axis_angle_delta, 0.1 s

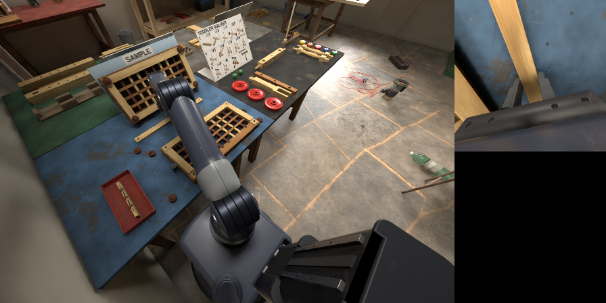R 686 -174 14, 0 0 -100, -100 -3 0, 32. Base. Head -46 56. Camera -9 101 664, 39 -41 -83, -72 -69 0

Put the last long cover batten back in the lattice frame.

position: 0.0 0.0 0.6; rotation: -0.09 -0.97 0.21 0.1; gripper: 1.8
base: 0.0 0.0 0.0
